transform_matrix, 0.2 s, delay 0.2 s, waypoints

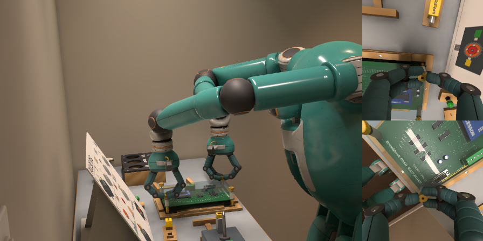R 333 -98 56, 0 0 -100, 83 -55 0, 3, tips 0 -13 129, 12 7 129, -12 7 130. L 529 25 56, 0 0 -100, 100 3 0, 3, tips 0 14 129, 12 -6 130, -12 -7 130. Base. Camera 707 1694 600, -14 -97 -18, -99 15 -7
right matrix: 0.553 0.833 0.002 0.333 0.833 -0.553 -0.001 -0.098 0.000 0.002 -1.000 0.056; gripper: 0.003; thumb: 0.000 -0.013 0.129; index: 0.012 0.007 0.129; middle: -0.012 0.007 0.130
left matrix: -0.030 1.000 -0.001 0.529 1.000 0.030 -0.003 0.025 -0.003 -0.001 -1.000 0.056; gripper: 0.003; thumb: 0.000 0.014 0.129; index: 0.012 -0.006 0.130; middle: -0.012 -0.007 0.130
base: 0.000 0.000 0.000

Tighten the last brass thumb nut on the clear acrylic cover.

right matrix: 0.998 0.062 0.000 0.333 0.062 -0.998 -0.002 -0.098 0.000 0.002 -1.000 0.056; gripper: 0.000; thumb: 0.000 -0.004 0.123; index: 0.012 0.001 0.126; middle: -0.012 0.000 0.125
left matrix: 0.770 0.638 -0.003 0.529 0.638 -0.770 -0.001 0.025 -0.003 -0.001 -1.000 0.056; gripper: 0.000; thumb: 0.000 0.004 0.123; index: 0.012 0.001 0.126; middle: -0.012 0.000 0.126
